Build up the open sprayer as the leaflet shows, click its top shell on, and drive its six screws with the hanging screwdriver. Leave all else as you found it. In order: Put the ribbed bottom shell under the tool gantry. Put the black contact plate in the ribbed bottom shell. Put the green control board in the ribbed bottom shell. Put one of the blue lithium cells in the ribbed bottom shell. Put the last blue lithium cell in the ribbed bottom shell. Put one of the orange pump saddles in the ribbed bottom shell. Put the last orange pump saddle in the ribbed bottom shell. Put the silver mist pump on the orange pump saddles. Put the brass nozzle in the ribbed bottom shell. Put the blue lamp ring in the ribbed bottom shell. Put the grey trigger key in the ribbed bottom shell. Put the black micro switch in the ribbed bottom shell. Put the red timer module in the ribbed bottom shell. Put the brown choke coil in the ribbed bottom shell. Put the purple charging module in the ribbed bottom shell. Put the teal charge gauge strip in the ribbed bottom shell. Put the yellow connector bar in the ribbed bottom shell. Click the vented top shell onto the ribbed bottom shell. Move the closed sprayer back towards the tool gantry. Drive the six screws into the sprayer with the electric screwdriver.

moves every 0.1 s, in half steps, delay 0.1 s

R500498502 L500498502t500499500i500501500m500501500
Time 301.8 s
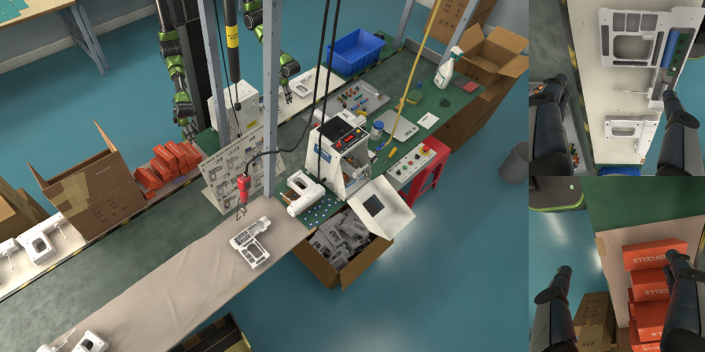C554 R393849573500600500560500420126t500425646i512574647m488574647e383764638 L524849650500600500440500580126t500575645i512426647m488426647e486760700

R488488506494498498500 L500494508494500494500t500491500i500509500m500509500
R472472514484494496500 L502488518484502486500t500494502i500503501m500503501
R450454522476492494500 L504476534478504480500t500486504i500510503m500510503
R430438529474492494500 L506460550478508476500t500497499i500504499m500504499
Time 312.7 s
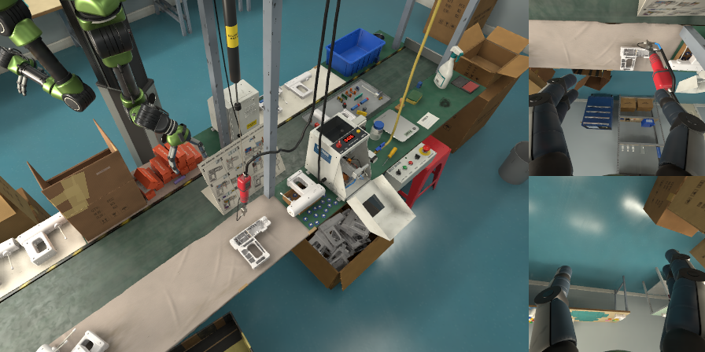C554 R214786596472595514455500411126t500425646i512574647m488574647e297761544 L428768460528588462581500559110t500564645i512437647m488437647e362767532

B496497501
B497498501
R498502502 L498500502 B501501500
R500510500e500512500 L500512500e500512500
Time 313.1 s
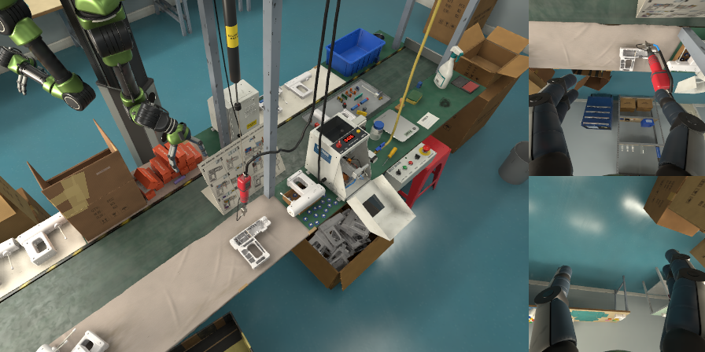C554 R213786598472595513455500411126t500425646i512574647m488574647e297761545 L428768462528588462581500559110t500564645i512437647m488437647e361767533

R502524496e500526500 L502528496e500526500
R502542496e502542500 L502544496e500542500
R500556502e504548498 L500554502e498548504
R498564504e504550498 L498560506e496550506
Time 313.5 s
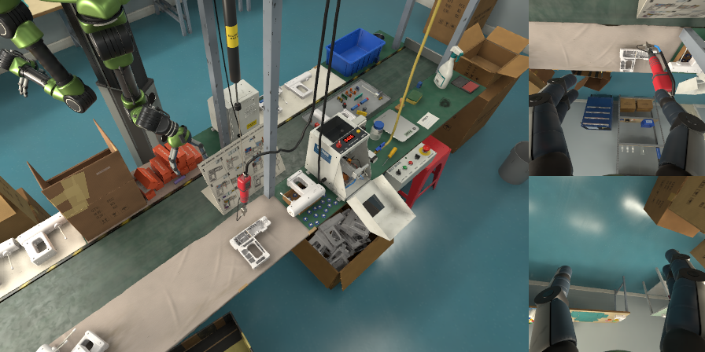C554 R214791596472595514455500411126t500425646i512574647m488574647e297767545 L429774460528588462581500559110t500564645i512437647m488437647e361773533

R498560504e502550500 L498556506e498550504
R500556502e502550500 L500554502e498550502
R500550500e500550500 L500550500e500550500
R502548500e500550500 L500550498e500550500
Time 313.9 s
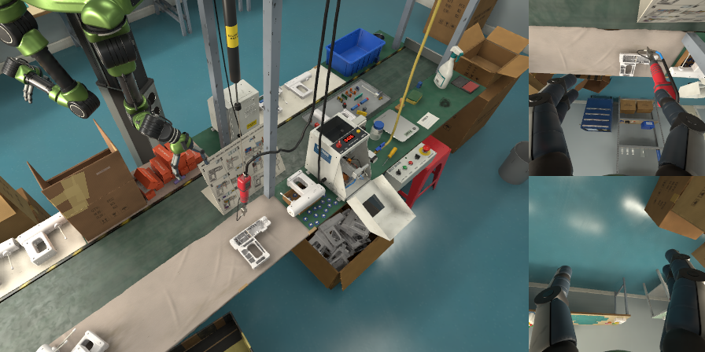C554 R213800597472595513455500411126t500425646i512574647m488574647e298773544 L428782461528588462581500559110t500564645i512437647m488437647e361780534

R500548500e500550500 L500548500e500550500
R500548502e500550500 L500548502e500550498
R500550502e500550500 L500548502e500550498
R500546502e498552500 L500544502e502552498
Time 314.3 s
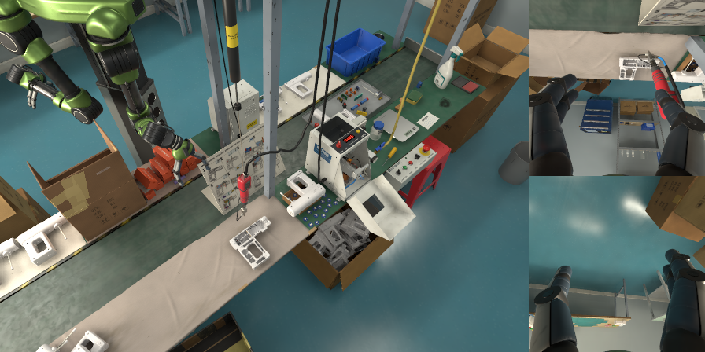C554 R214809597472595514455500411126t500425646i512574647m488574647e298782544 L428791461528588462581500559110t500564645i512437647m488437647e361788534

R500536502e494552502 L500536502e506552492
R500522500e494536502 Le504536492
L500508500
hold
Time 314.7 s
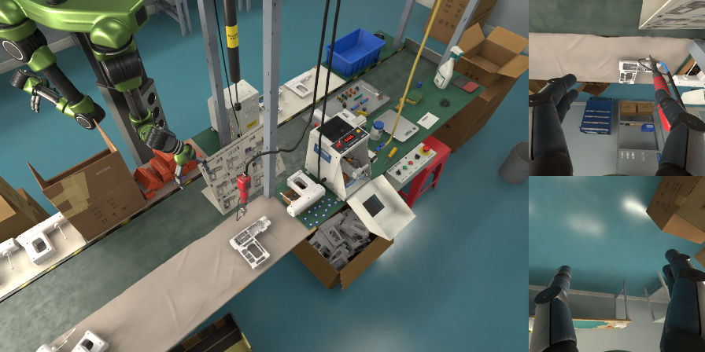C554 R214816597472595514455500411126t500425646i512574647m488574647e297791545 L428798461528588462581500559110t500564645i512437647m488437647e362797533

hold
hold
L510518488
L522536472
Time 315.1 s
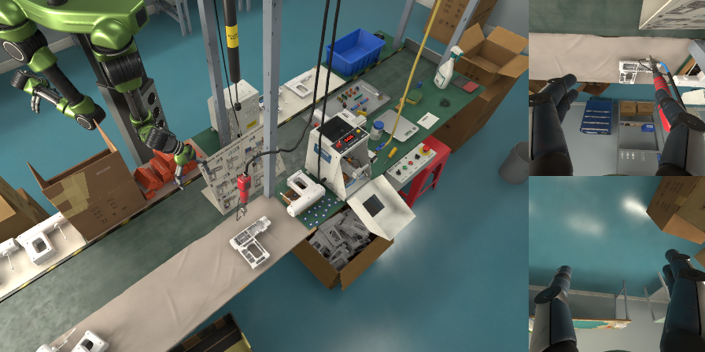C554 R214816597472595514455500411126t500425646i512574647m488574647e297791545 L428798461528588462581500559110t500564645i512437647m488437647e362797533

L538558454502498502500
L550572442
L558582436502498502500
L562586434502498502500
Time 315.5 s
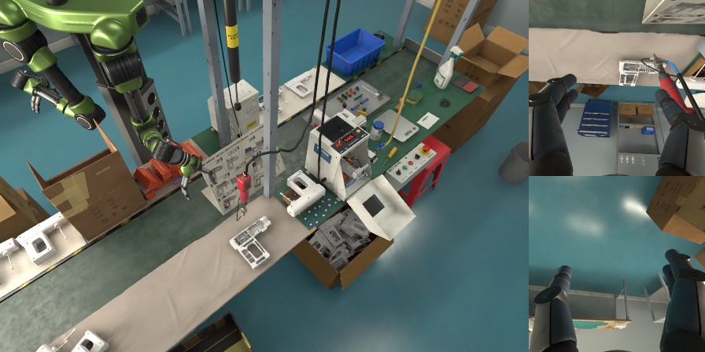C554 R214816597472595514455500411126t500425646i512574647m488574647e297791545 L437811451527589463580500560110t500564645i512437647m488437647e365798526

L564588434502496502500
L568588436502496502500
L570588439502496502500
L572586441502498502500
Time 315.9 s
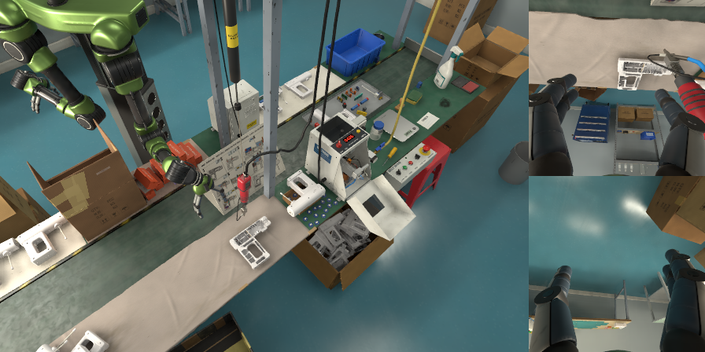C554 R214816597472595514455500411126t500425646i512574647m488574647e297791545 L448826439526590466579500562110t500564645i512437647m488437647e372798516

L576586445502498502500
L578586449502498502500
L580584455502496500500
L580580459502496500500
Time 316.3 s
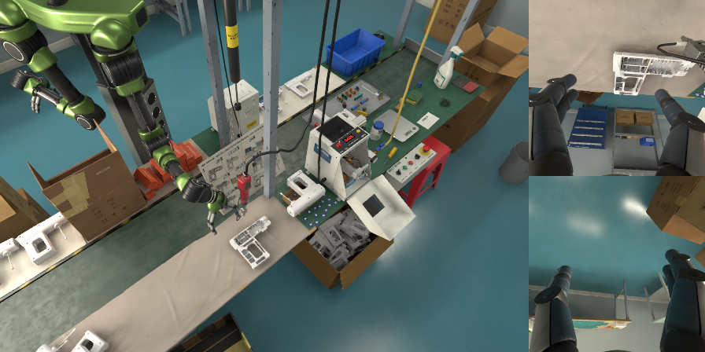C554 R214816597472595514455500411126t500425646i512574647m488574647e297791545 L462842429525591468578501563110t500564645i512437647m488437647e381796505

L578574463502498500500
L574568467502498500500
L566560468502498500500
R498500504 L558554472
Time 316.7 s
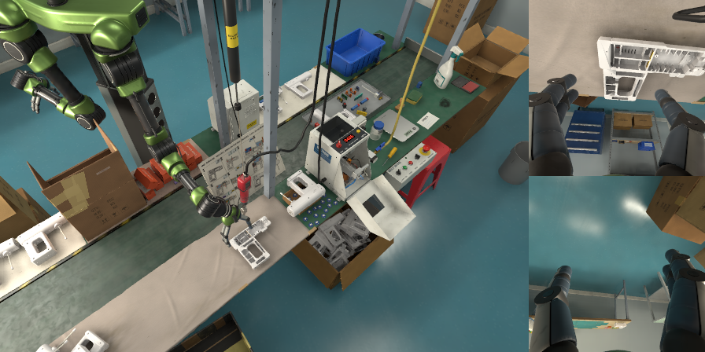C554 R214816597472595514455500411126t500425646i512574647m488574647e297791545 L475855423525592470577500564110t500564645i512437647m488437647e392790493

L548542476
L536532480500500500500
L522516488
hold
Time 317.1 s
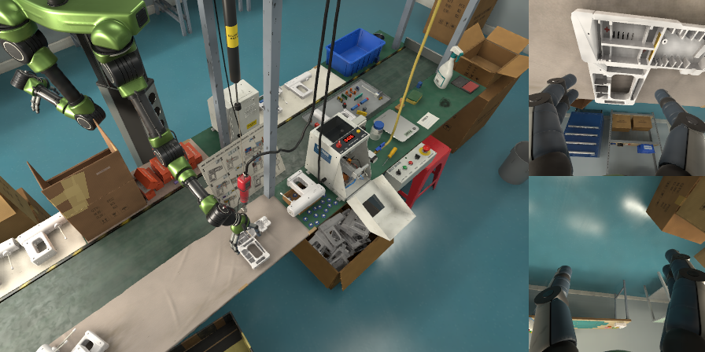C554 R214816597472595514455500411126t500425646i512574647m488574647e297791545 L482861419525592470577500564110t500564645i512437647m488437647e399786487

hold
hold
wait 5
L498496504
hold
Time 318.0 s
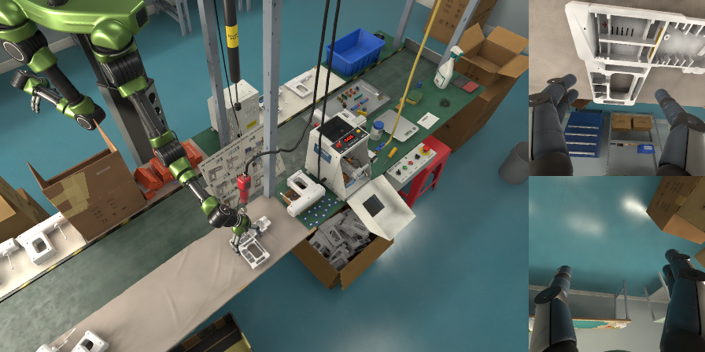C554 R214816597472595514455500411126t500425646i512574647m488574647e297791545 L483862418525592470577500564110t500564645i512437647m488437647e400785485

hold
hold
L500520498
L502542496
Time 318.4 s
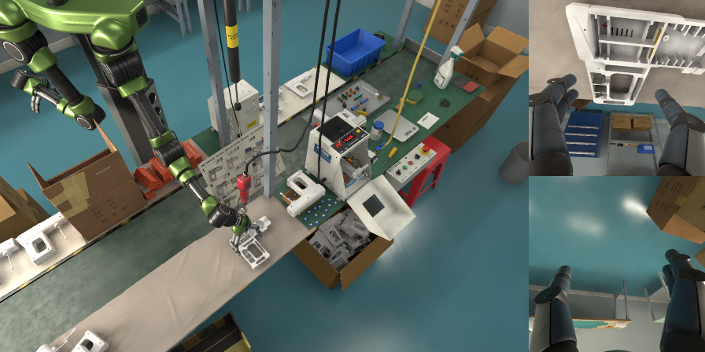C554 R214816597472595514455500411126t500425646i512574647m488574647e297791545 L483862419525592470577500564110t500564645i512437647m488437647e401785485

L502552496
L500546498
L498530500
hold
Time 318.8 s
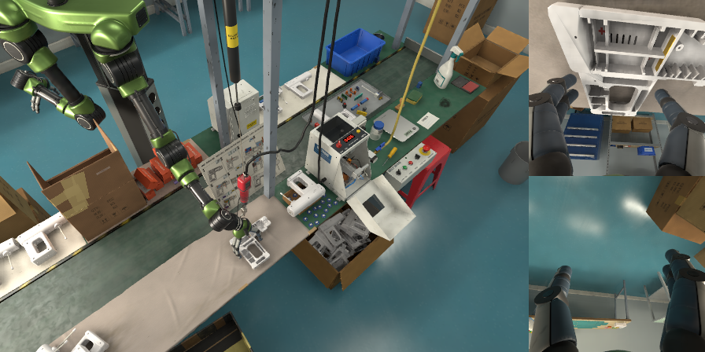C554 R214816597472595514455500411126t500425646i512574647m488574647e297791545 L483871418525592470577500564110t500564645i512437647m488437647e404781481

hold
hold
hold
Lt500496500i500504500m500504500
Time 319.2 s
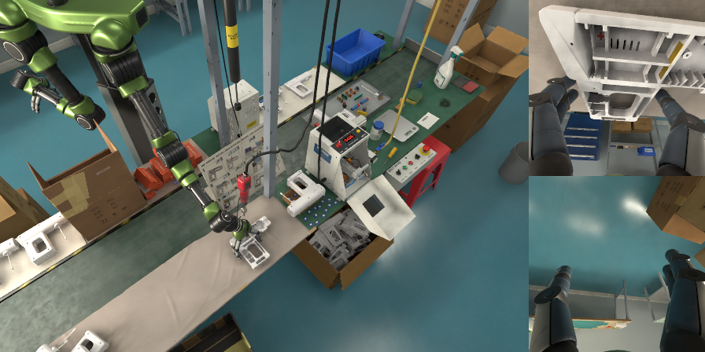C554 R214816597472595514455500411126t500425646i512574647m488574647e297791545 L483872418525592470577500564110t500564645i512437647m488437647e405780481

Lt500488500i500512500m500512500
Lt500488500i500512500m500512500
Lt500496500i500501500m500501500
Lt500494501i500504501m500504501
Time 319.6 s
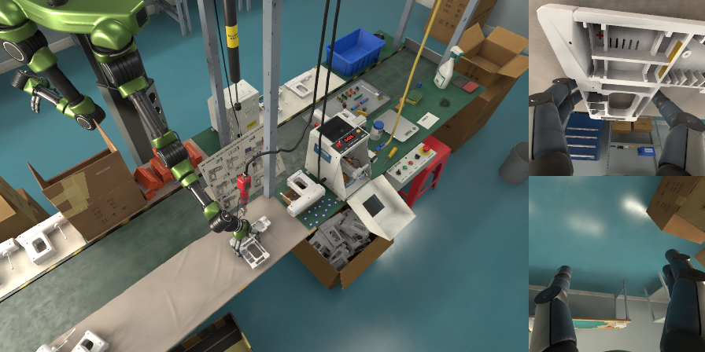C554 R214816597472595514455500411126t500425646i512574647m488574647e297791545 L483872417525592470577500564092t500555645i512445647m488445647e405780481

Lt500483500i500513501m500513501
Lt500472498i500522500m500522500
Lt500473497i500523499m500523499
Lt500471496i500526498m500526498
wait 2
Lt500471497i500525499
